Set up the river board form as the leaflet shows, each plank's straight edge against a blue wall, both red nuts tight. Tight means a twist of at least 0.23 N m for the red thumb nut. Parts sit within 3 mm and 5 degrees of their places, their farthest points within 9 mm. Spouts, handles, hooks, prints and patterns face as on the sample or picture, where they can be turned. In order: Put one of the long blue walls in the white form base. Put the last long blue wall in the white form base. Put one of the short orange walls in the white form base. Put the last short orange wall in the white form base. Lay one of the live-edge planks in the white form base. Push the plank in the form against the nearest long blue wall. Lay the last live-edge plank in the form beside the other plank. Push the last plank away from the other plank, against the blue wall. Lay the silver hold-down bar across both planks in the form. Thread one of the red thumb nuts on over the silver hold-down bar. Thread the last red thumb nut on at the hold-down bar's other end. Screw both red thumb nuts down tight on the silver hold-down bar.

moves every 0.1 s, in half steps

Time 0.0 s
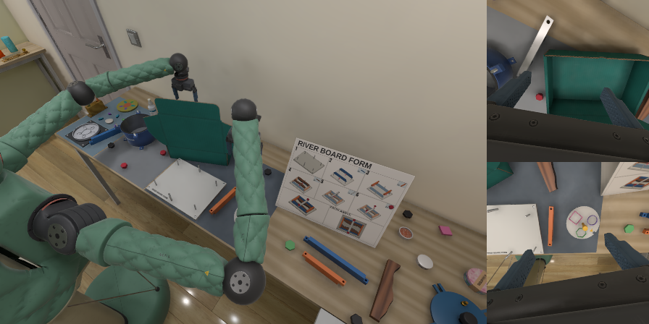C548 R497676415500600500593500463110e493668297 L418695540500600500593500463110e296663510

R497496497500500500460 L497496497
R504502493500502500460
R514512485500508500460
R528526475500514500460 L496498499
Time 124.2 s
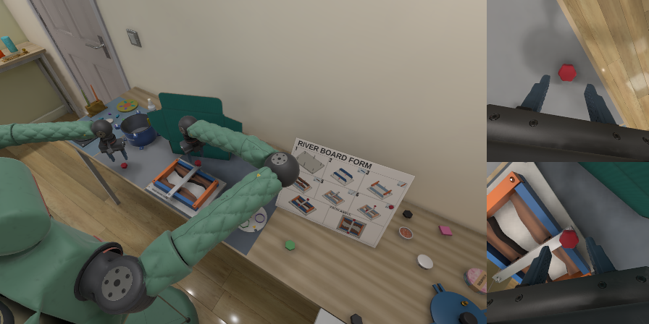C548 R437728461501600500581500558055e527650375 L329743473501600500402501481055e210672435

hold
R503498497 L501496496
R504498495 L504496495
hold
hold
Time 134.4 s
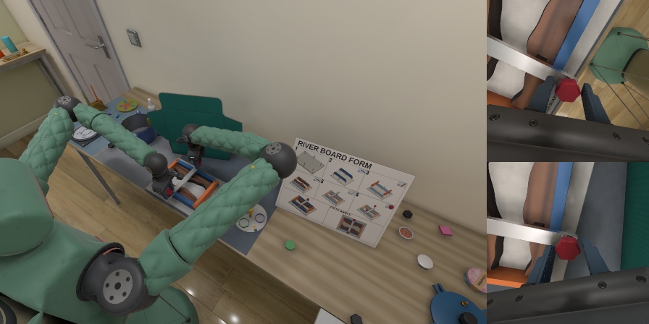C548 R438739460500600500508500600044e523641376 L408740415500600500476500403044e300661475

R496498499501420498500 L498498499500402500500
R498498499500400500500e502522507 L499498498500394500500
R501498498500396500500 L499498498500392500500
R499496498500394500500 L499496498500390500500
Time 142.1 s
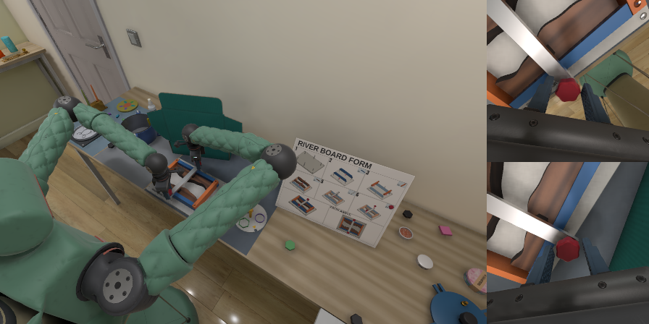C548 R438740460500600500476500597045e523643377 L408740415500600500515500401044e301661475

R499498498500394500500 L498498499500390500500
R498496499502392501500 L498498499501388498500e494506500
R498498499500392500500 L499498498501390498500
R499498498500390500500e500520508 L499496498500390500500
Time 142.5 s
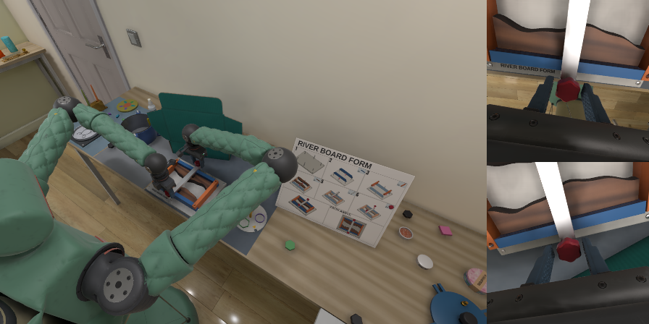C548 R438740460500600500413500549045e524646377 L407740415500600500584500445044e300661475

R499498498500392500500 L499498498500390500500
R499496498500392500500 L499498498500390500500e498510501
R497498497500394500500 L499498498500390500500
R498498499500392500500e498518508 L498496499500390500500e496508501
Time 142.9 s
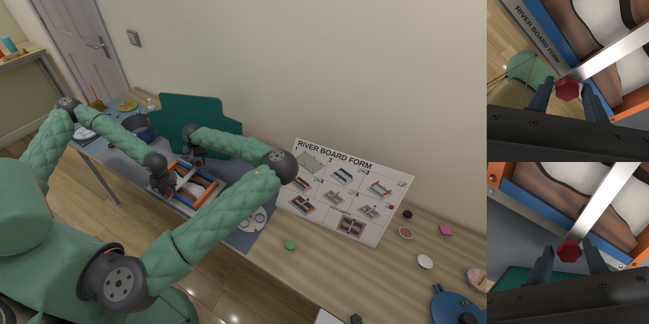C548 R438740460500600500402500480045e525649376 L408740415500600500599500515044e300662475

R498498499500390500500 L498498499500388500500
R496496499502394501500 L499498498500390500500e498510501
R497496497502394501500 L499498498501392498500
R499496498500394500500e498516508 L499498498501392498500e496510499
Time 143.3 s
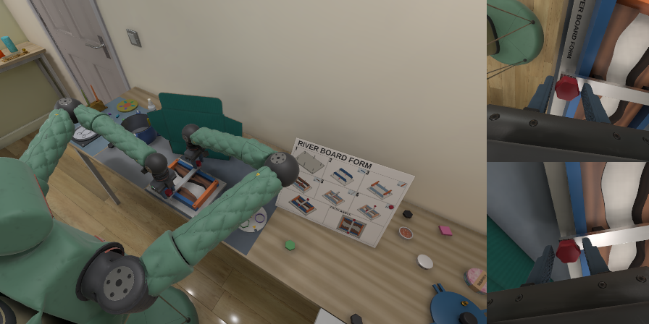C548 R438740460500600500449500414045e526651376 L408740415500600500554500584044e300663475

R499498498501394498500 L497498497500392500500
R498498499501392498500 L498498499500390500500e496510501
R498498499500392500500e498518508 L498498499500388500500
R498498499498392499500 L499498498500390500500
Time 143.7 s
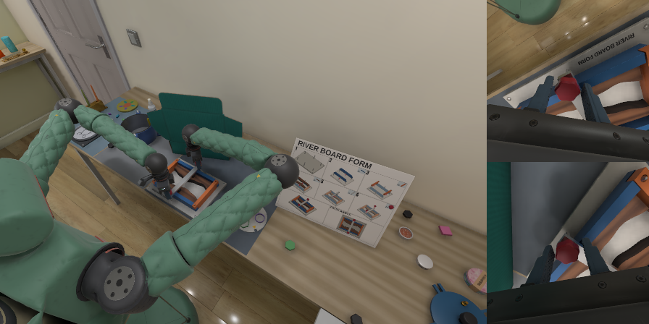C548 R438740460500600500537500407045e526653376 L407740415500600500464500593044e300664475

R499496498500392500500e498512506 L499496498500390500500
R499498498500394500500 L499498498500390500500
R498496499500392500500 L499496498500390500500e496508501
R498498499500392500500 L499498498500390500500
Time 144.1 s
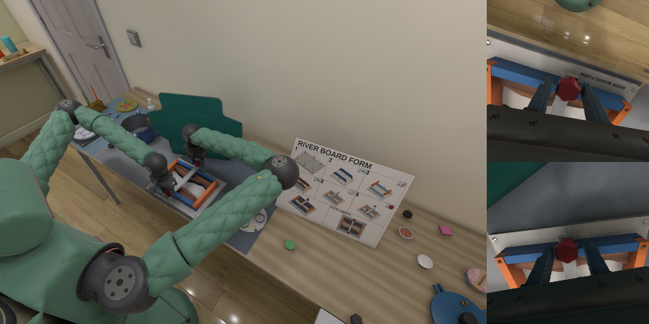C548 R438740460500600500593500464045e527655376 L407740415500600500407500536044e300665475

R499498498500392500500e498512506 L498498499500390500500
R499498498501396498500 L498498499500392500500
R499496498501410498500 L499498498500396500500e500508500
R499498498500430500500 L499498498500408500500
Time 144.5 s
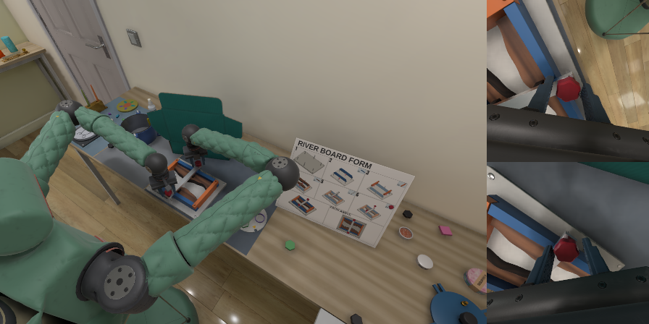C548 R438740460500600500594500534045e527656376 L407740415500600500409500459044e299666476

R498496499500462500500 L499496498500446500500
L499498498500482500500
hold
R499496498500500500460 L498498499500500500460
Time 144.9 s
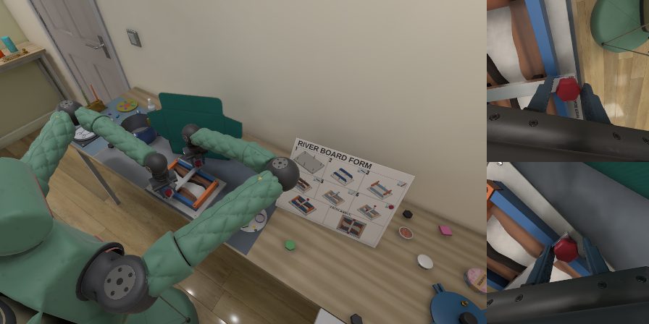C548 R438740460500600500590500544045e527657376 L408740415500600500417500445044e299667476

R499496498500500500460 L499498498500500500460
R498496499500500500461 L499498498500500500460
L499498498500500500490
L499498498500500500490
L499498498500502500490
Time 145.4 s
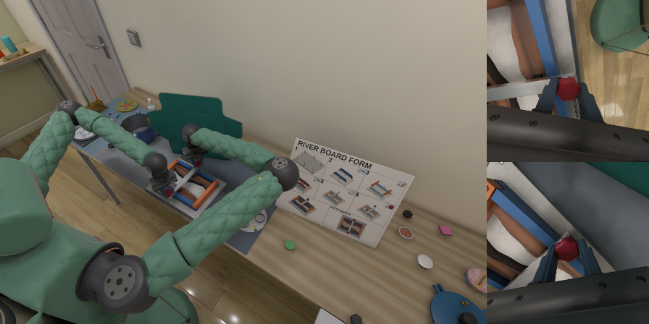C548 R437740460500600500590500544032e527657376 L407740415500600500417500445031e299667476

hold
hold
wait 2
R500496500500528500500 L499498498500538500500
R500498500500558500500e494500507 L499498498500580500500e502500501
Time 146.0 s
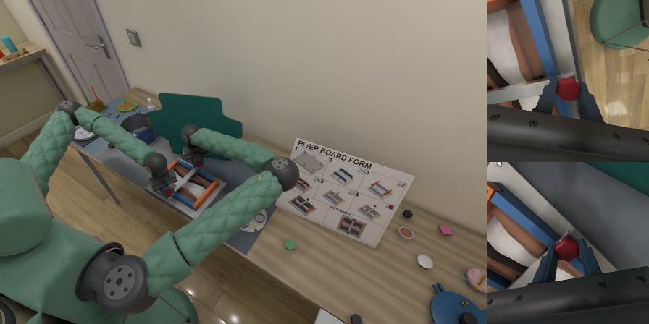C548 R437740460500600500591500542032e527657376 L407740415500600500414500449031e299667476

R500498500500582500500 L499498498500598500500
R502498501500600500500 L499498498501606498500e501500498
R502498501500606500500 L499498498500608500500
R502498501500608500500 L499498498500610500500
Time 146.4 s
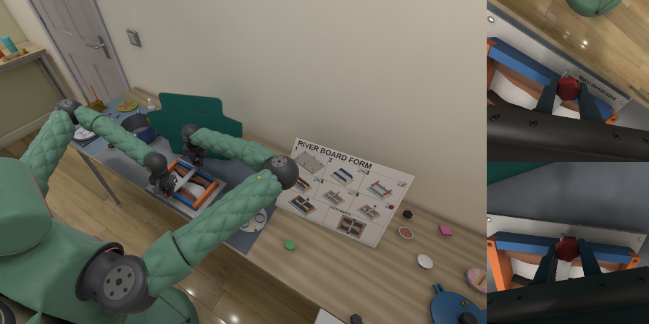C548 R437740460500600500595500469032e527655376 L407740415500600500405500532031e300665476

R502498501500610500500e494498507 L499498498501610498500e496500499
R504498501500610500500 L499498498500610500500
R504498499501608498500 L499498498500608500500
R504498499501610498500e494496507 L499498498500610500500e496502501
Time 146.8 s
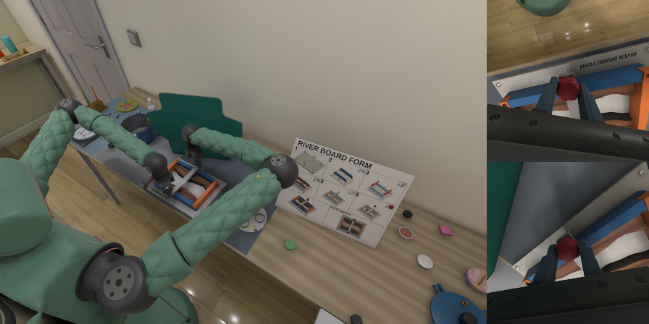C548 R437740460500600500543500409032e526654376 L407740415500600500460500592031e300664475

R504498499501610498500 L498498499500610500500
R505498497501608498500 L498498499500608500500e494502500
R505498497501612498500e494494507 L498498499500612500500
R505498497501608498500 L498498499500608500500
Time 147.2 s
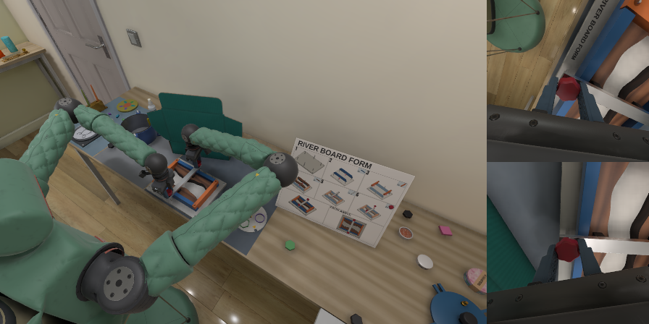C548 R437740461500600500462500407032e526652376 L407740415500600500542500591031e300663475

R505498495501610498500 L498498499500610500500e498502499
R505498495500610500500 L498498499500610500500
R504498495500610500500e495492505 L498498499500612500500
R504498495498610499500 L498498499500612500500
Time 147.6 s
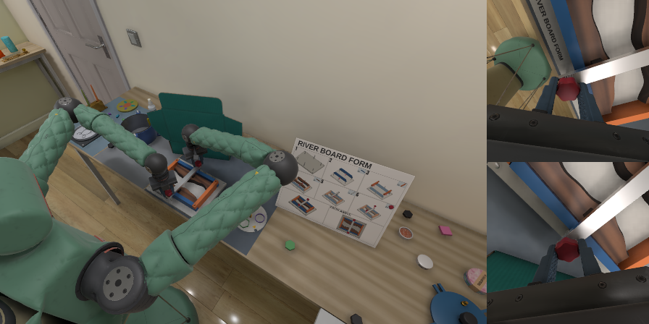C548 R437740461499600501407500464032e525649377 L407740415500600500595500530031e300663475

R504498493498610499500 L498498499500610500500e501500498
R502498492498610499500 L498498499500610500500
R502498492498610499500e491496510 L500498500500610500500
R502498494498608499500e491494510 L500498500500608500500
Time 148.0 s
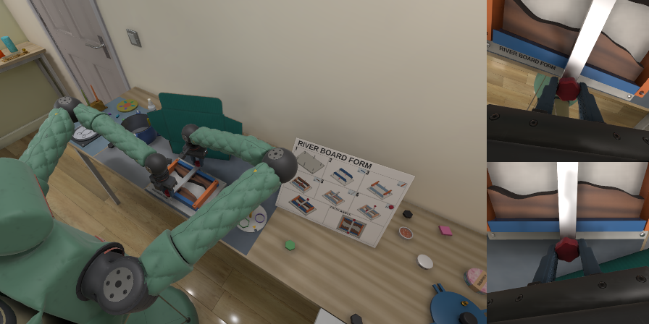C548 R437740461500600501410500544032e524647377 L407740415500600500586500449031e300662475

R500498494500608500500 L500498500501608498500
R500498494499608502500e492496508 L500498500501608498500e496502501
R500498494499608502500 L501498498500608500500
R499498496500606500500 L501498498500610500500
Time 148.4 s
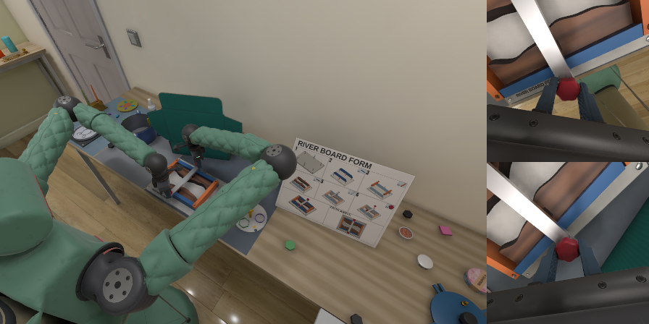C548 R438740461500600500461500592032e523643377 L407740415500600500531500405031e301661475

R499498496500592500500e492496508 L501498498500604500500e498504501
R499498498500570500512 L501498498500592500513
R499498498500538500500 L501498498500554500500
L501498498500518500500
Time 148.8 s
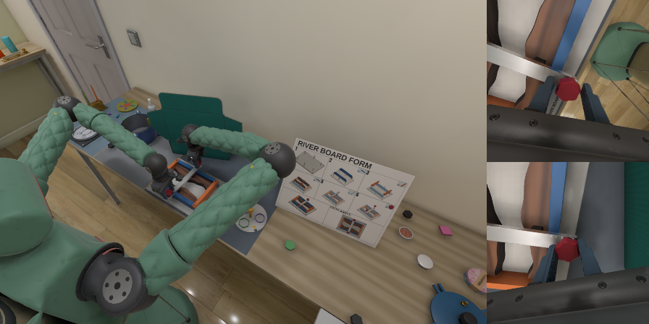C548 R438740460500600500522500598034e522641377 L407740415500600500459500409044e301661475

R499498498500502500500
R499496498500496500500 L499498498500492500500
R499496498500472500500 L497498497500460500500e493504502
R497498497500446500500 L496496499500424500500
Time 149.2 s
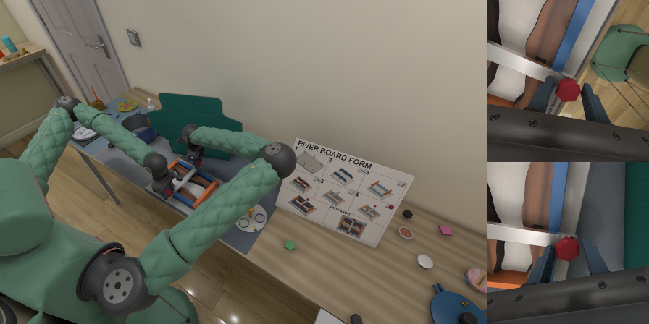C548 R438740460500600500514500599044e523642377 L408741415500600500470500405044e301660475

R496498499500420500500 L498496499500402500500
R498498499500402500500e500520506 L501498498500394500500e497508503
R500496500500394500500 L501498498500390500500
R499496498500392500500 L499498498500390500500e493508502
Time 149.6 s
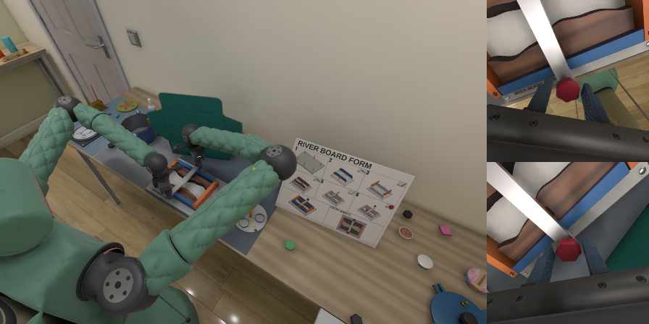C548 R438740460500600500447500585044e524645377 L408740415500600500546500411044e301661475

R499498498500392500500e503522505 L497498497501390498500
R499498498500394500500 L499496498501392498500
R498496499500392500500 L499498498500390500500
R498498499500394500500e500520506 L498498499500392500500e498510501
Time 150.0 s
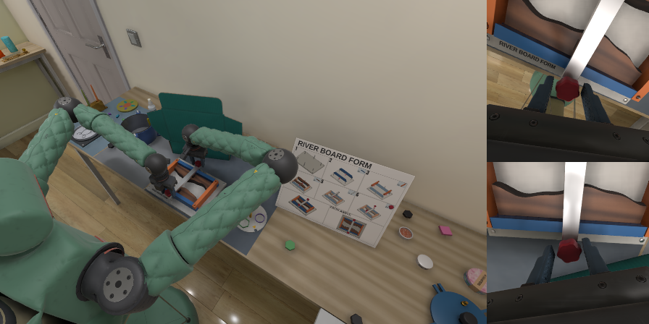C548 R438740460500600500402500519044e525648377 L407740415500600500597500475044e300662475

R499498498500394500500 L498498499500392500500
R499496498500392500500e498518506 L499498498500388500500e497508503
R499498498500392500500 L499498498500388500500
R498496499500394500500e498516506 L499496498501392498500e498510501
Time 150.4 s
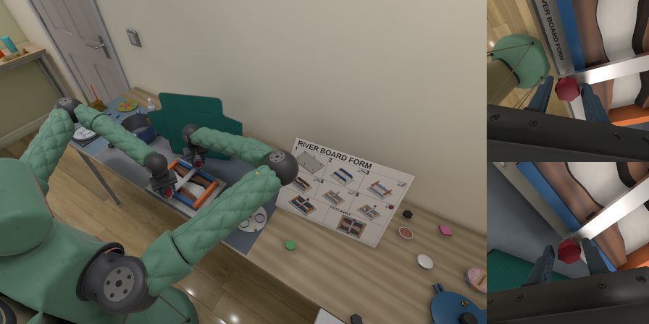C548 R438740460500600500419500441044e526650376 L407740415500600500583500556044e300663475

R496498499500394500500 L498498499501394498500
R496496499500390500500 L498498499500388500500e493510502
R499498498500394500500 L499498498500390500500
R499498498500392500500e498514506 L499498498500388500500e498508501
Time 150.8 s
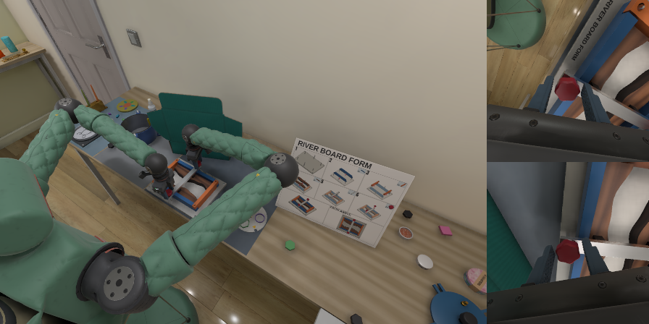C548 R438740460500600500487500401044e526653376 L407740415500600500516500599044e300664475

R499498498500392500500 L499498498500390500500
R498496499500392500500 L499496498500392500500
R498498499500394500500e498516508 L499498498500390500500e496512501
R498498499500392500500 L498498499501390498500
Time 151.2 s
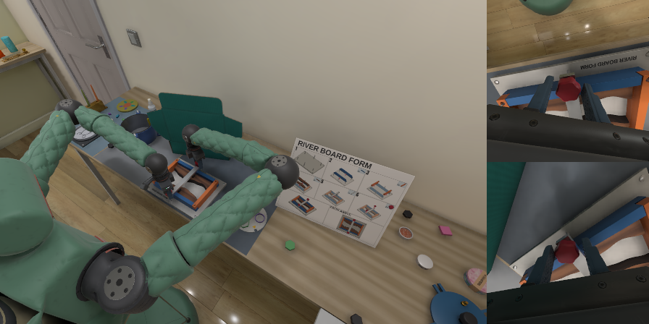C548 R438740460500600500555500416044e527654376 L407740415500600500446500584044e300665475

R499496498500392500500 L498498499500390500500e498508499
R499498498500392500500e496512507 L499498498500388500500
R499496498500394500500 L501496498500392500500
R498496499501396498500 L499496498500392500500
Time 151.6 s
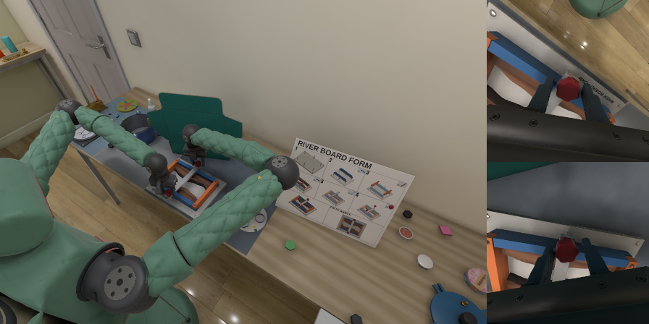C548 R438740460500600500600500494044e527656376 L408740415500600500400500505044e299666476

R498498499501412498500 L499498498500398500500e500510500
R499498498500430500500 L499498498500410500500
R499496498500460500500 L498498499500444500500
hold
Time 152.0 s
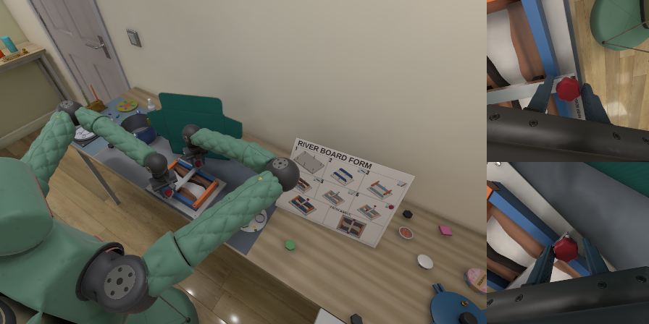C548 R438740460500600500590500544044e527657376 L408740415500600500416500446044e299667476

hold
R498498499500502500460 L497498497500500500460
R498498499500500500460 L499498498500500500460
R499496498500500500460 L499498498500500500460
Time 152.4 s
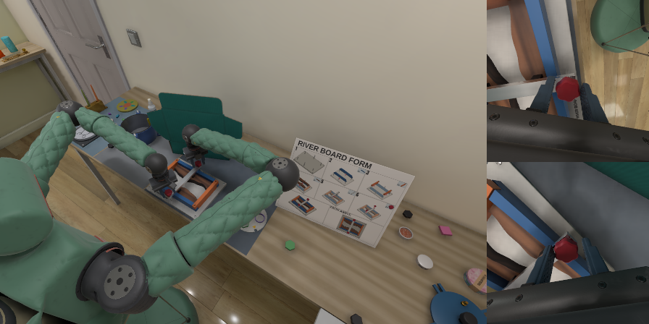C548 R438740460500600500590500544036e527657376 L407740415500600500417500445033e299667476

R499496498500500500464 L499498498500500500467
hold
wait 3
R500496500500528500500 L499498498500540500500
R500496500500558500500e493498509 L499498498500582500500e498498499
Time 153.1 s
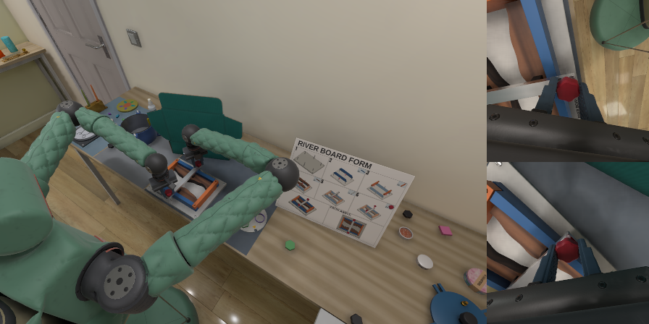C548 R437740460500600500593500537031e527658376 L407740415500600500411500455032e299667476

R500496500500584500500 L499498498500602500500
R502496501500600500500 L499498498500608500500
R502496499500608500500e494498507 L499498498501608498500e501498498
R502496499500610500500 L499498498501608498500
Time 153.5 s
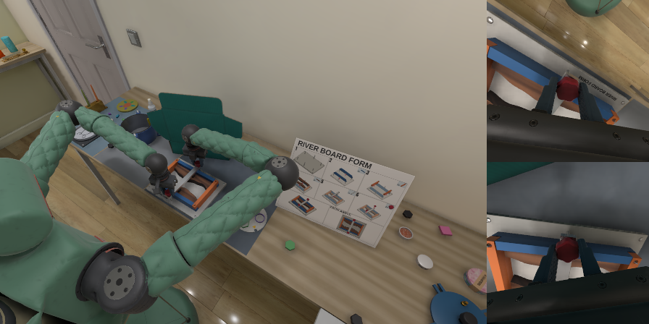C548 R437740460500600500595500468031e527656376 L407741415500600500406500533032e300665476

R502496499501608498500 L499498498500608500500
R502496499501608498500e494498507 L499498498500610500500e498502501
R504496499500608500500 L499498498501610498500
R504496499500610500500e494496507 L498498499500612500500
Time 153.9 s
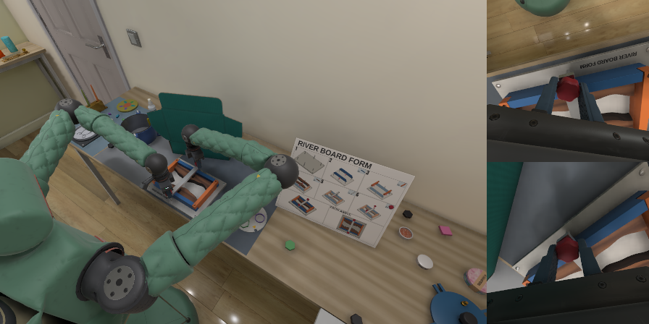C548 R437740460500600500551500414031e526654376 L407741415500600500451500587032e300665475

R504496499501610498500 L498498499500610500500
R505496497501610498500 L498498499500608500500e494498500
R505496497501610498500e494494507 L498498499500610500500
R505496497499610498500 L498498499500612500500
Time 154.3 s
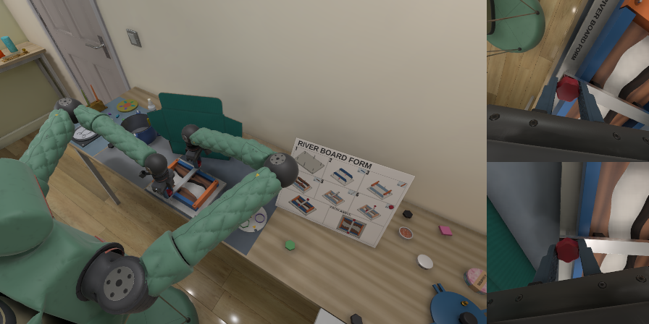C548 R437740461499600501462500408031e526652376 L407741415500600500542500591032e300663475

R503496497498608499500 L498498499500608500500
R504496495500608500500e494496507 L498498499500608500500e496502499
R504496495500610500500 L498498499500610500500
R504496495498608499500e494494507 L498498499500608500500
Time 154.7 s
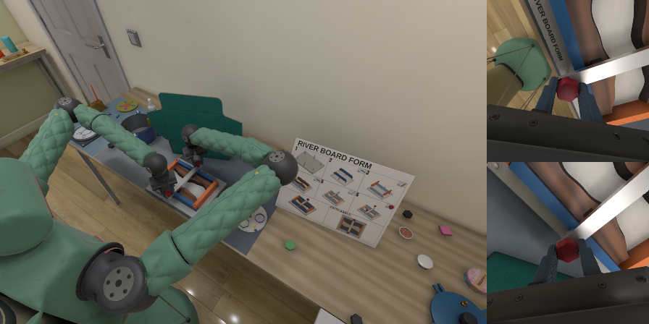C548 R437740461500600501411500455031e525650376 L407741415500600500592500539032e300663475

R504496495498608499500 L498498499500610500500
R502496494498612499500 L498498499500612500500e498500499
R502496494500610500500 L498498499500610500500
R502496494500608500500e492494508 L500498500500608500500
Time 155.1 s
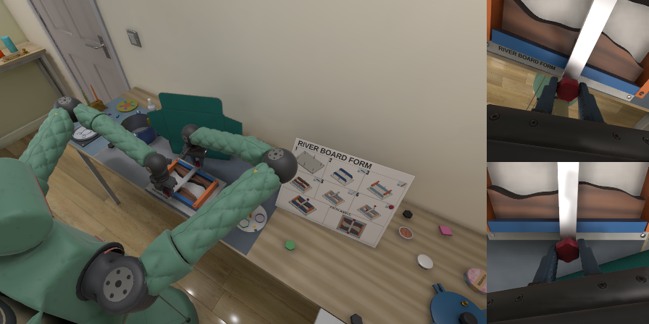C548 R437740461500600501410500543031e524648377 L407741415500600500586500449032e300662475

R502496494499610502500 L500498500500610500500e500502500
R502496494499610502500 L500498500500610500500
R499496496500608500500 L501498498500608500500
R499496496500606500500e492494508 L500498500501608498500e496502499
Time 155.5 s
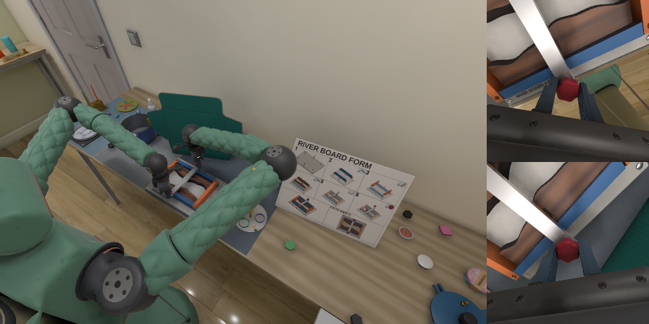C548 R438740461500600500471500596031e524645377 L407741415500600500520500402032e301661475

R499496496500590500500 L498498499501602498500
R499496496500570500513 L499498498500594500513
R499496498500538500500 L501498498500556500500
R501496498500514500500
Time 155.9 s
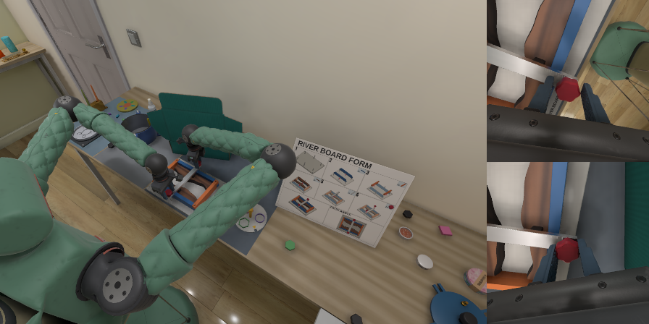C548 R438741460500600500520500598031e523643377 L407741415500600500460500408044e301661475

hold
hold
hold
hold
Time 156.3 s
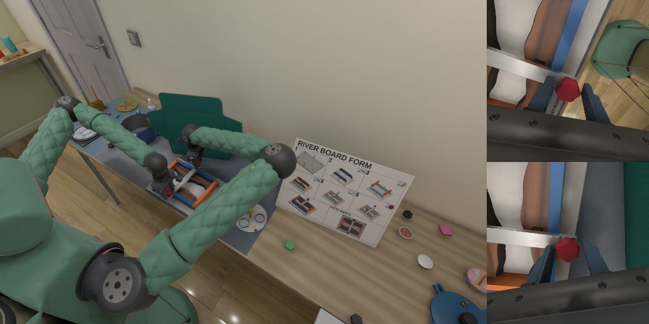C548 R438740460500600500523500597044e523643377 L408741415500600500457500410045e301661475

R499498498
R497498497500496500500 L498498499500494500500
R497498497500474500500 L496498499500462500500e501502498
R498498499500446500500e498512508 L497496497500424500500
